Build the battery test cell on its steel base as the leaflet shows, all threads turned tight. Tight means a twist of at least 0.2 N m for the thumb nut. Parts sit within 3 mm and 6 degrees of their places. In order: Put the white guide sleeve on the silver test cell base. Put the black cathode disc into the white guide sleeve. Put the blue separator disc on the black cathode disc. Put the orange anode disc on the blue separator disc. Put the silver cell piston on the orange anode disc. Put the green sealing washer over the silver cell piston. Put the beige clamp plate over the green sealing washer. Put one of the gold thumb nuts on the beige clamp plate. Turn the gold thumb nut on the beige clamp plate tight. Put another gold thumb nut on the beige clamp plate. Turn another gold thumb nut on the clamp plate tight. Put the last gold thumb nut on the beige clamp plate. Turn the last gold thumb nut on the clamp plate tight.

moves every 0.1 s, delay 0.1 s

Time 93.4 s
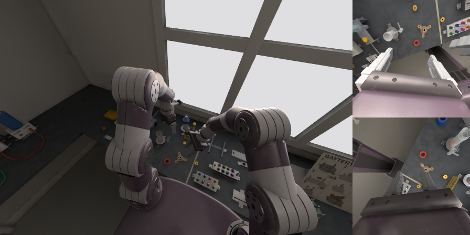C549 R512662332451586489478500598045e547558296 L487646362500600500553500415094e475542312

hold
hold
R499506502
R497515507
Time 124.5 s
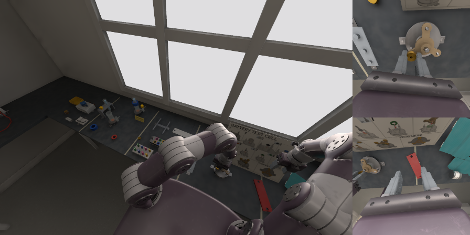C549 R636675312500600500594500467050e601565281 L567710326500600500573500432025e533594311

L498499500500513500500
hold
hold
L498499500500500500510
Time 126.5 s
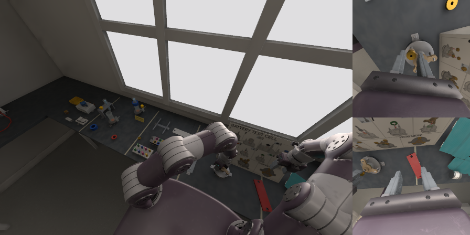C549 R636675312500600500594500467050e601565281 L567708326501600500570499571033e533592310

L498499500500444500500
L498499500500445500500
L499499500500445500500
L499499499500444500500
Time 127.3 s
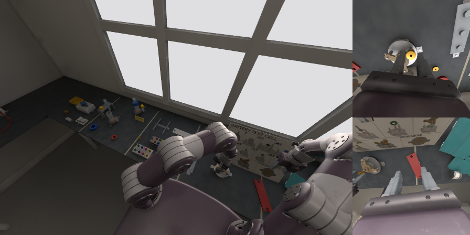C549 R636675312500600500594500467050e601565281 L567708326500600500426500567033e533592310

L499499499501444500500
L498499499501444500500
L498499499500445500500
L499499500500445500500
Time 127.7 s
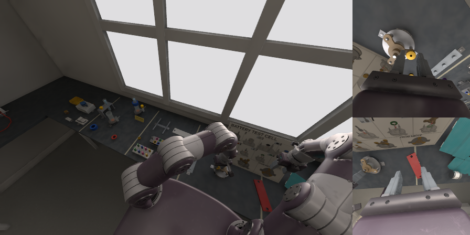C549 R636675312500600500594500467050e601565281 L567708326500600500400500492033e533592310

L499499500500445500500
L499499500500445500500
L498499499501445500500
L499499499501445500500
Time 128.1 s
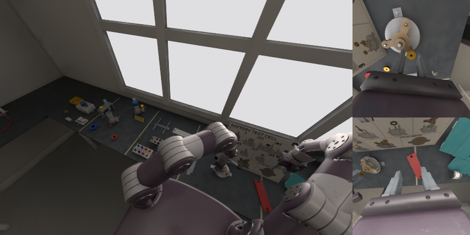C549 R636675312500600500594500467050e601565281 L568708326500600500436500423033e533592310

L499499499501445499500
L499500500500447499500
L498504500500459500500
L498507500500474500500
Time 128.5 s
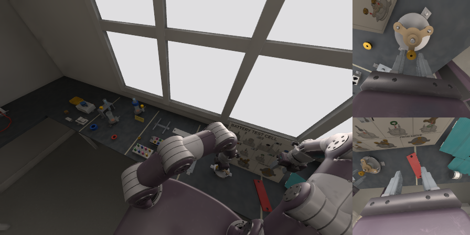C549 R636675312500600500594500467050e601565281 L568708327501600500508500400033e533592310

L499505499500487500500
hold
hold
L498499499500501500484
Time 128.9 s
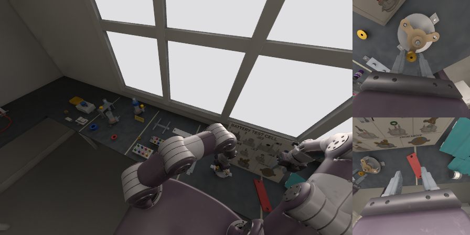C549 R636675312500600500594500467050e601565281 L567710326500600500525500403033e533594310

hold
hold
hold
L499499500500503500500
L499499500500522500500
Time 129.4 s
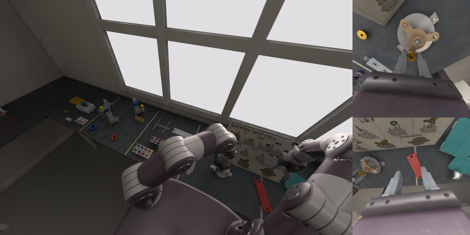C549 R636675312500600500594500467050e601565281 L567710326500600500524500403025e533594311

L499499500500542499500
L499499500500552499500
L499499500500553500500
L499499500500554500500
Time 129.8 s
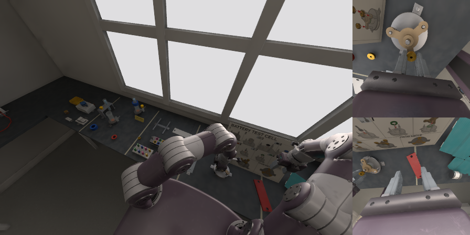C549 R636675312500600500594500467050e601565281 L568710326501600500466500406025e533594311

Re501501499 L499499499500555500500e503498502
L498499499500554500500
L498499499500554500500
L498499499500554500500
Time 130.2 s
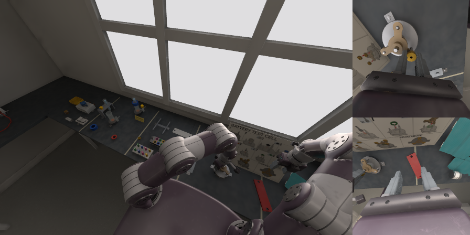C549 R636675312500600500594500467050e601565281 L567710326500600500409501458025e534594311

L498499499499555500500
L498499499499555500500
L498499499500554500500
L498499499500554500500
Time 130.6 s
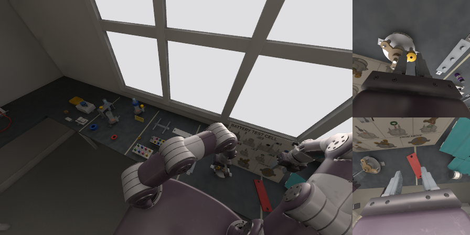C549 R636675312500600500594500467050e601565281 L567710326501600500406500535025e534594311

L498499499500554500500
L498499499500554500500
L497499499499554500500
L497499499499554500500
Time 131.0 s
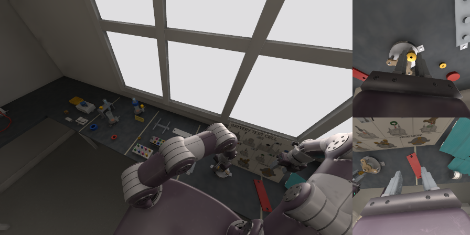C549 R636675312500600500594500467050e601565281 L568710326501600500459500591025e534594311

L497499500500554500500
L497499500500554500500
L497499500500554500500
L497499500500554500500
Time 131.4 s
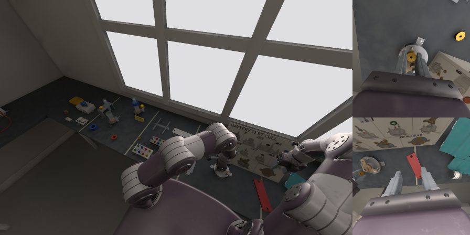C549 R636675312500600500594500467050e600565281 L567710326501600500535500594025e534594311

L497499500500554500500
L497499500500554500500
L498499500501554500500
L498498500501554500500
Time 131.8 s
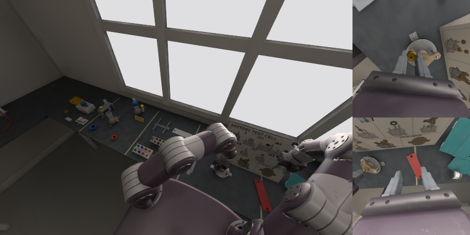C549 R636675312500600500594500467050e600565281 L567710326501600500591499541025e533594311

L498498500500554500500
L498498500500554500500
L498498500500554500500
L498498500500554500500
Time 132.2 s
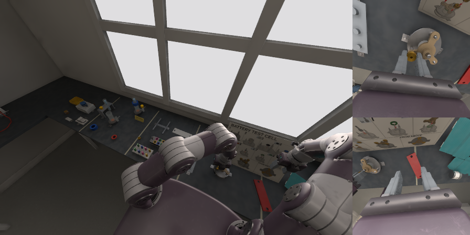C549 R636675312500600500594500467050e600565281 L567710326501600500593500464025e534594311

L498498500500551500500
L498498500500532500500
L498498500500512500500
hold
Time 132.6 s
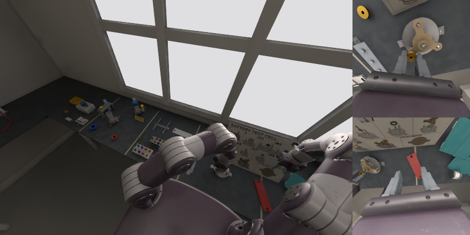C549 R636675312500600500594500467050e600565281 L567711326500600500559500419025e534594311

hold
L498498500500500500510
L498498500500500500504
L499498500500498500500
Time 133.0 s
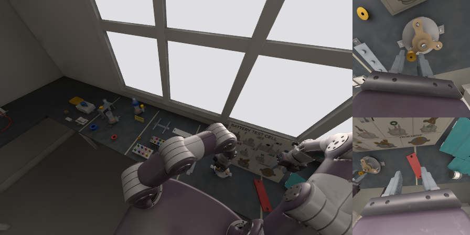C549 R636675312500600500594500467050e601565281 L567710326500600500558500418035e534594311

L499495500500491500500
L500492499500482500504
L499493499500467500500
L499497499500453500500
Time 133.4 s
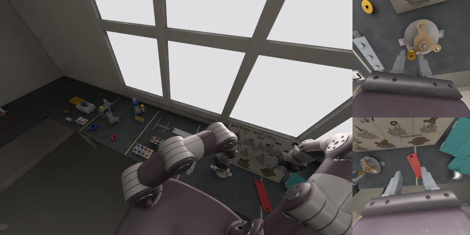C549 R636675312500600500594500467050e601565281 L568708326500600500572500430033e533593310

L498499500500446500500
L498499500501445500500
L499499500501445500500
L499499499500445500500
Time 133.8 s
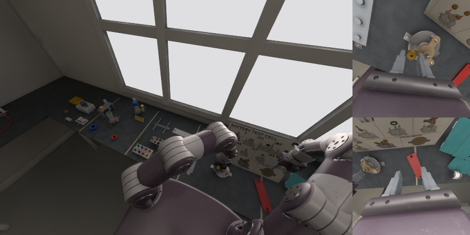C549 R636675312500600500594500467050e601565281 L567708326500600500600500500033e533592310

L499499499500445500500
L499499500500444500500
L499499500500444500500
L498499499500445500500
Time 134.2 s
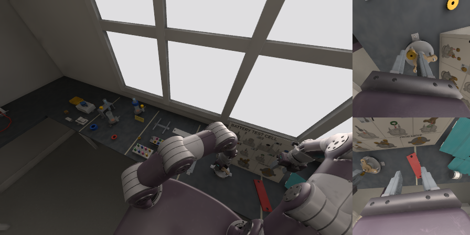C549 R636675312500600500594500467050e601565281 L567708326501600500569500573033e533592310

L499499499500445500500
L499499499500445500500
L499499500500445500500
L498499500500445500500
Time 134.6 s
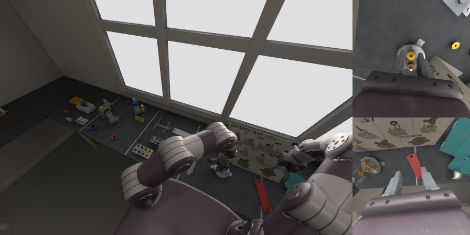C549 R636675312500600500594500467050e601565281 L568708326501600500496500600033e533592310

L498499500500445500500
L499499499500445500500
L499499499500445500500
L499499499500445500500
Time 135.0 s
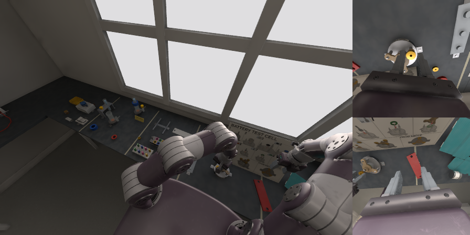C549 R636675312500600500594500467050e601565281 L568708326501600500425501566033e533592310

L499499500500445500500
L498499500500445500500
L498499500500444500500
L499499499501444500500
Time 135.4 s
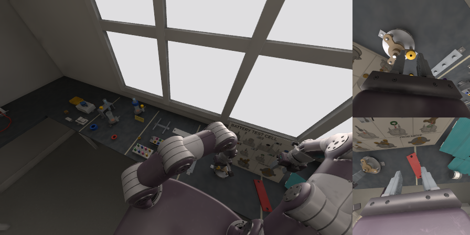C549 R636675312500600500594500467050e601565281 L567708326501600500400501492033e533592310

L499500499501445500500
L499500499500445500500
L498499500500445500500
L498499500500445500500
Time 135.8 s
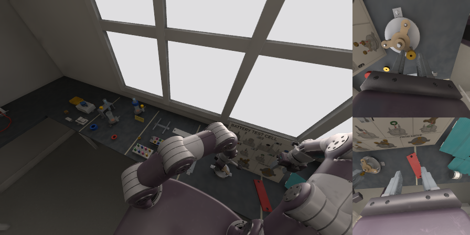C549 R636675312500600500594500467050e601565281 L567708326500600500437500422033e533592310

L499499500500445500500
L499500499501447500500
L499503499501459500500
L498507499500474500500
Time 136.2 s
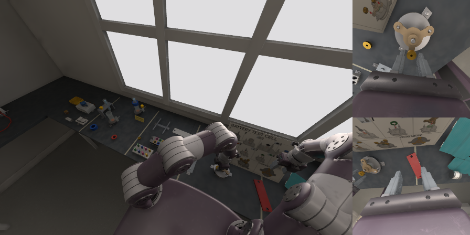C549 R636675312500600500594500467050e601565281 L567709326500600500509500400033e533593310

L498505500500487500500
L499502500
hold
L499499499500501499483
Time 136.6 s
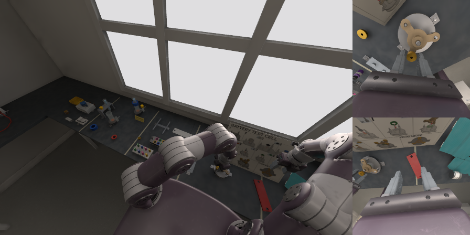C549 R636675312500600500594500467050e601565281 L567711326500600500526500403033e534594311

hold
hold
hold
L498499500500503500500
L498499500500522500500
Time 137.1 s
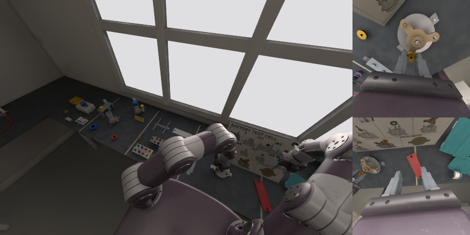C549 R636675312500600500594500467050e601565281 L567711326501600500525500403024e533594311

L498499500500542500500
L498499500500552500500
L498499500500554500500
L498499499500554500500
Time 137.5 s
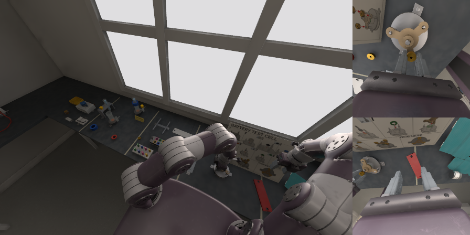C549 R636675312500600500594500467050e601565281 L567711326501600500466500406024e533594311

L498499499500555500500
L498499499500554500500
L498499499500554500500
L498499499500554500500
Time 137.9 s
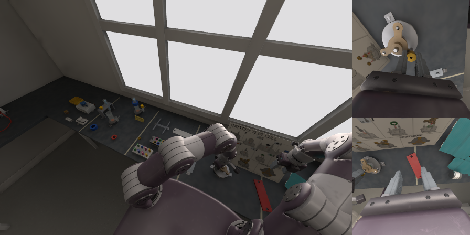C549 R636675312500600500594500467050e601565281 L567711326501600500410501457024e533594310

L498498499500555500500
L498498499500555500500
L498498499499554500500
L498498499499554500500
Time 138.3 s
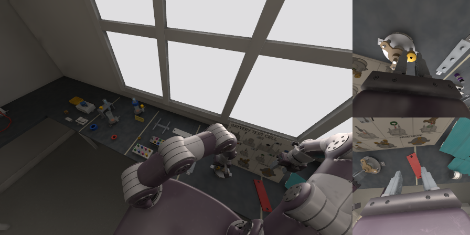C549 R636675312500600500594500467050e600565281 L567711326501600500406500535024e533594310

L498498499500554500500
L498498499500554500500
L498498499500554500500
L498498499500554500500
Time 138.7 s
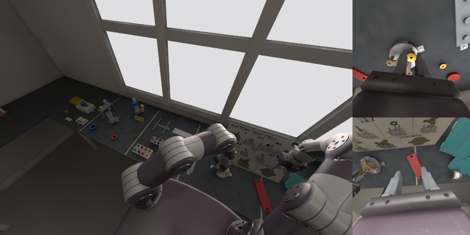C549 R636675312500600500594500467050e600565281 L567711326501600500458500591024e533594310

L498498500500554500500
L498498500500555500500
L498498500500554500500
L498498500500554500500
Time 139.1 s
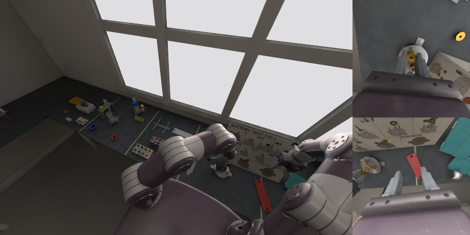C549 R636675312500600500594500467050e600565281 L567711326501600500536499593024e533595310

L498498500500554500500
L498498500500554500500
L498498500500554500500
L498498500500554500500
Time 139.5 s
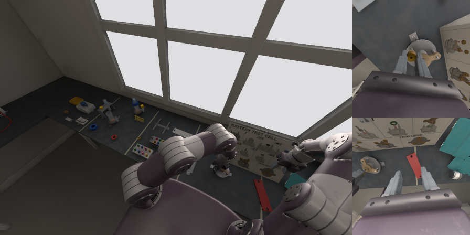C549 R636675312500600500594500467050e600565281 L567711326501600500591499541024e533595310

L498498500500554500500
L498498500500554500500
L498498500500555500500
L498498500500554500500
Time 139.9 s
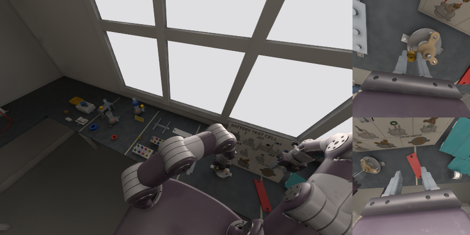C549 R636675312500600500594500467050e600565281 L567711326501600500593499464024e533595310

L498498500500551500500
L498498500500532500500
L498498500500512500500
hold
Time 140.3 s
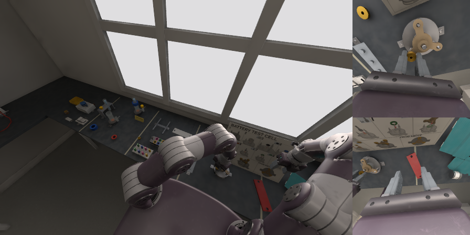C549 R636675312500600500594500467050e600565281 L567711326501600500558500419024e533595310

hold
L498498500500500500510
L498498500500500500504
hold
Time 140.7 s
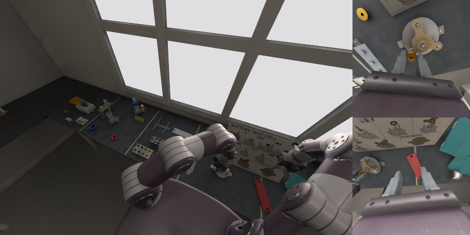C549 R636675312500600500594500467050e601565281 L567711326501600500557500418034e533595310

hold
L499498499500498500500
L499495499500492500500
L499492499500483500504
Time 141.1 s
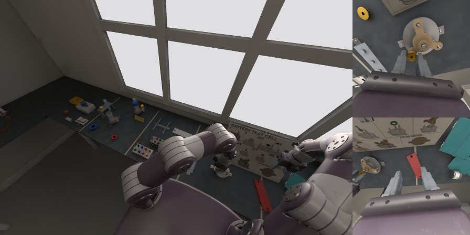C549 R636675312500600500594500467050e601565281 L567710326501600500559500420028e533594310

L499493500500467500500
Re501501499 L499497500500453500500e503497502
L499499500500446500500
L499499499500444500500
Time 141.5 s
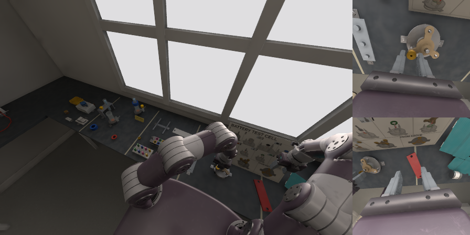C549 R636675312500600500594500467050e601565281 L568708326501600500592499461032e533592311

L499499499500445500500
L498499499500445500500
L498499500500444500500
L499499500500444500500
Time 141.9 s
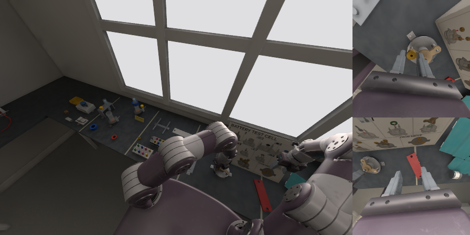C549 R636675312500600500594500467050e601565281 L567708326501600500592499539032e534592311

L499499500500445500500
L499499499500445500500
L499499499500445500500
L499499499500445501500
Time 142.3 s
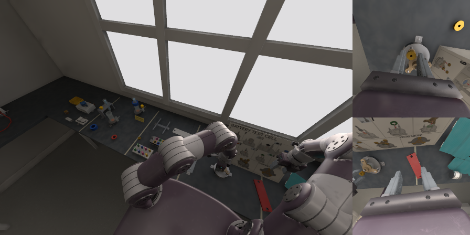C549 R636675312500600500594500467050e601565281 L567708326501600500535500593032e533592311

L499499500500445501500
L498499500500445500500
L498499500501444500500
L498499499500444500500
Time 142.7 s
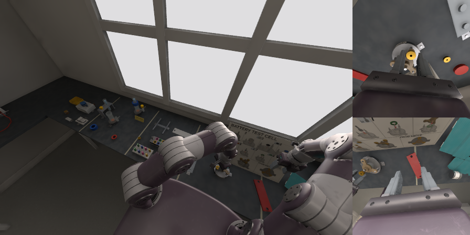C549 R636675312500600500594500467050e601565281 L567708326501600500458500591032e533592311

L499499499500445500500
L499499499500445500500
L499499499500444500500
L498499500500445500500
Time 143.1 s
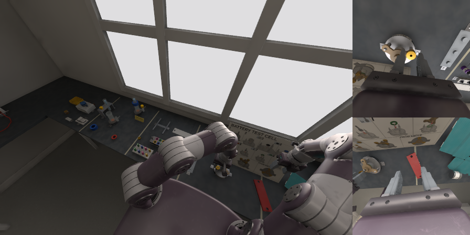C549 R636675312500600500594500467050e601565281 L568708326500600500405500532032e534592311

L498499500501445500500
L499499500501445500500
L499499499500445500500
L499500499500445500500
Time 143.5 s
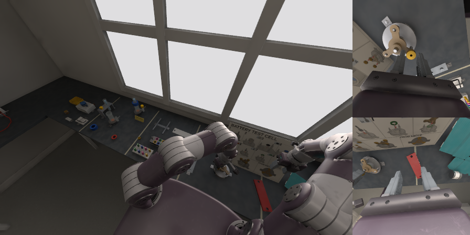C549 R636675312500600500594500467050e601565281 L568708326500600500411500454032e533592310

L498500499500445500500
L498499500501445500500
L499499500501445500500
L499500499500447500500
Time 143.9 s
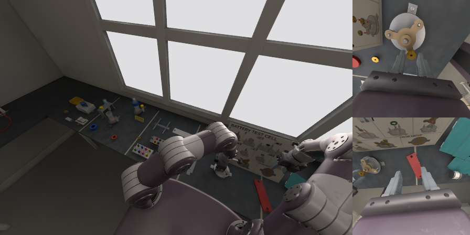C549 R636675312500600500594500467050e601565281 L567708326500600500472500404032e533592311

L499503499500459499500
L499507500501474499500
L498506500501488500500
L499502499500496500500
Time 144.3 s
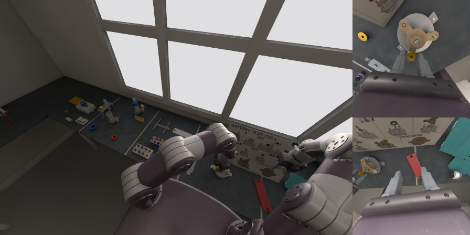C549 R636675312500600500594500467050e601565281 L567711326501600500523500403032e534594311

hold
L499498500500500500484
hold
hold
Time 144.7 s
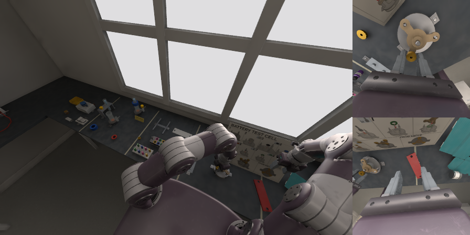C549 R636675312500600500594500467050e601565281 L567711326500600500525500403025e534594311

hold
L499499500500504500500
L499499500500522500500
L499499500500542499500
L499499500500552499500
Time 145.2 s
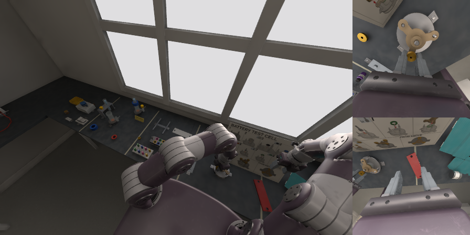C549 R636675312500600500594500467050e601565281 L568711326500600500513500401025e534595311

L499499500500554500500
L498499499500554500500
L498499499500554500500
L498499499500554500500
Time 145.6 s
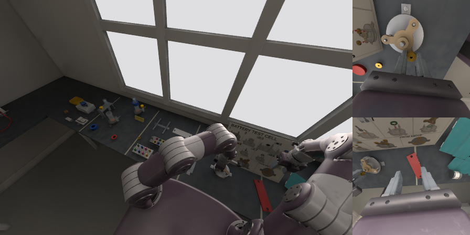C549 R636675312500600500594500467050e601565281 L568711326501600500440501420025e534594311

L498499499500555500500
L498499499500554500500
L498499499500554500500
L498499499499554500500
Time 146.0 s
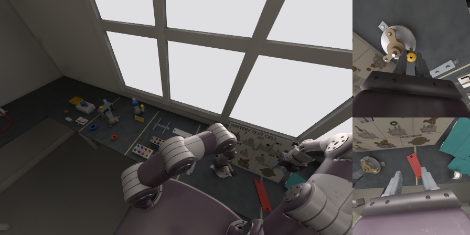C549 R636675312500600500594500467050e600565281 L567711326501600500401501486025e534594310

L498499499499554500500
L498499499500554500500
L498499499500555500500
L498499499500554500500
